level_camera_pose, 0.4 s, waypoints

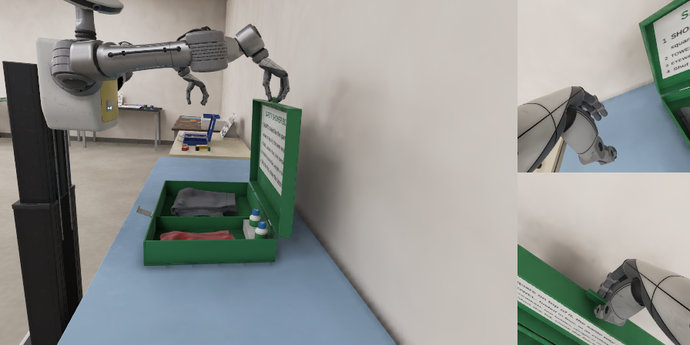R 64 29 1223, 4 100 1, 98 -4 19, 14, tips 16 35 135, 25 66 135, 6 66 136, -11 66 132. L -317 94 1640, 0 100 0, -86 0 -51, 59, tips 12 -13 134, 25 -88 135, 7 -89 135, -11 -89 131. Base. Camera 557, 2 26 96, 100 -8 0
R516507556504600501598496519014t500500500i500500500m500500500r500500500 L421524660500600500414500449059t500500500i500500500m500500500r500500500 B500500500

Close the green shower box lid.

R507507554509600501598491518013i500499501m500500499 Li500501500
